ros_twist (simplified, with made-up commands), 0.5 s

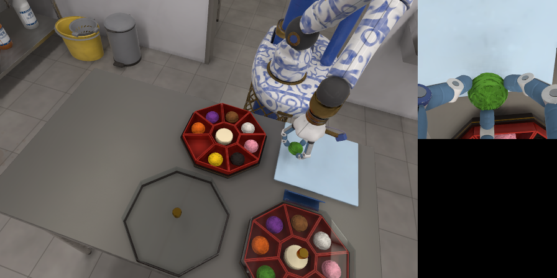R 405 85 67, 1 0 -100, 79 -61 0, 42, tips 0 -28 146, 25 15 146, -26 14 146. Base. Camera 937 -99 757, -55 -11 -83, -30 95 7

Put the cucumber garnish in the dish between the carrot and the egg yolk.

twist: {linear: {x: 0.054, y: -0.212, z: 0.018}, angular: {x: 0.04, y: 0.04, z: -0.11}}
gripper: {position: 0.027}
thumb: {thumb_x: 0.000, thumb_y: 0.000, thumb_z: 0.000}
index: {index_x: 0.000, index_y: 0.000, index_z: 0.000}
middle: {middle_x: 0.000, middle_y: 0.000, middle_z: 0.000}
cmd_vel: {linear: {x: 0.000, y: 0.000}, angular: {z: 0.000}}
